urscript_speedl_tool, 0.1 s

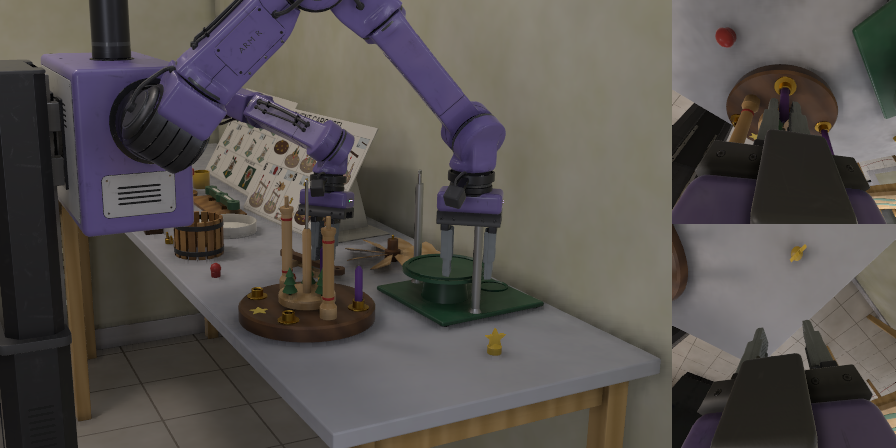R 203 419 1316, 0 100 0, 97 0 -23, 52. L -22 497 1643, -6 99 -16, 92 0 -39, 18. Base. Camera 591, 0 26 97, 100 0 0

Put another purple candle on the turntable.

speedl(in_tool([0.000, 0.000, 0.000, 0.00, 0.00, 0.00]), a=5) # right
rq_move(115) # right
speedl(in_tool([0.000, 0.000, 0.000, 0.00, 0.00, 0.00]), a=5) # left
rq_move(140) # left
set_base([0.000, 0.000, 0.00])
